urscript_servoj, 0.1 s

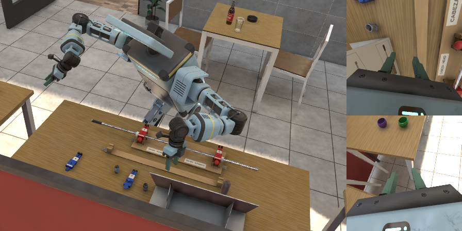R joints 146 60 -120 118 -128 81 99, 570 -386 95, 58 -41 -71, -58 -82 0, 39. L joints -46 94 87 109 -92 95 120, 441 502 99, 12 7 -99, -98 -11 -13, 46. Torso joints 357. Base. Camera 1255 1157 1274, -58 -49 -65, -71 69 12
servoj([2.5547, 1.0462, -2.1019, 2.0651, -2.2355, 1.4072, 1.7243]) # right
rq_move(164) # right
servoj([-0.7950, 1.6487, 1.5186, 1.9042, -1.6095, 1.6600, 2.0925]) # left
rq_move(148) # left
set_torso([0.357])
set_base([0.000, 0.000, 0.0000])

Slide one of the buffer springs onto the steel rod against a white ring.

servoj([2.5545, 1.0472, -2.1020, 2.0652, -2.2366, 1.4057, 1.7243]) # right
servoj([-0.7990, 1.8511, 1.4496, 1.8391, -1.8015, 1.7509, 2.1515]) # left
set_base([0.000, 0.000, 0.0002])
